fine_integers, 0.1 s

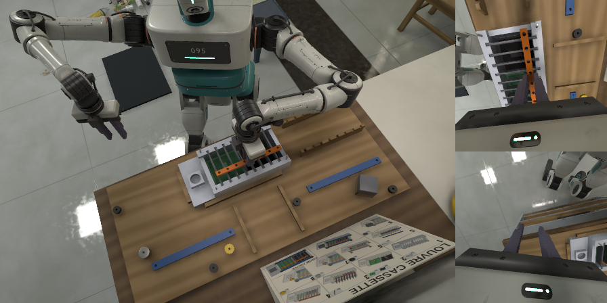R 391 -270 151, 0 0 -100, -13 99 0, 40. L 437 181 120, 1 1 -100, 87 49 1, 15. Base. Camera 843 216 1006, -43 -11 -89, -10 99 -7
39076,-26966,15133,2037,-31341,38,3989,43698,18061,12041,15893,27044,152,1548,0,0,0

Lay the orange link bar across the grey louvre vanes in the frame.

39104,-26938,15080,2035,-31336,39,3989,43036,17243,10841,15911,27092,29,1034,-15,3,1
